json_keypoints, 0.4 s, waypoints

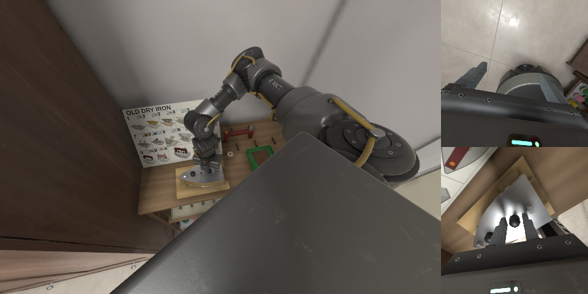R 388 -214 881, 0 0 -100, -81 -59 0, 32. L -58 453 488, 0 0 -100, 93 -36 0, 110. Base. Head -40 55. Camera 106 -46 1527, 44 -37 -82, -64 -77 0
{"right": {"points": [388.2, -213.5, 1001.3, 409.1, -198.5, 881.2, 367.1, -229.1, 881.3]}, "left": {"points": [-58.0, 452.6, 607.5, 2.8, 428.8, 487.7, -118.3, 476.2, 487.3]}, "base": [0.0, 0.0, 0.000], "head": [-0.697, 0.959]}

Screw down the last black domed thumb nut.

{"right": {"points": [389.7, -212.3, 1001.3, 387.9, -186.3, 881.3, 390.8, -238.2, 881.3]}, "left": {"points": [-57.4, 451.9, 607.7, 3.5, 428.1, 487.8, -117.6, 475.6, 487.5]}, "base": [0.1, 0.0, 0.000], "head": [-0.693, 0.959]}
